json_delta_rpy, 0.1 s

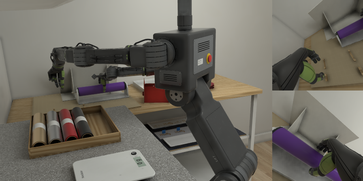R 720 -166 101, 42 -24 -88, 75 -45 48, 72, tips 15 3 124, 21 90 125, 4 91 126, -13 90 122, -27 91 109. L 726 162 184, 0 0 -100, -94 34 0, 41, tips 15 -19 124, 24 -74 125, 6 -74 126, -10 -40 66, -21 -39 59. Base. Camera -562 1130 579, 59 -76 -28, -80 -60 -5

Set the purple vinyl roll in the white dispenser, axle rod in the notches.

{"right": {"position": {"x": -8.1, "y": 4.8, "z": 14.6}}}
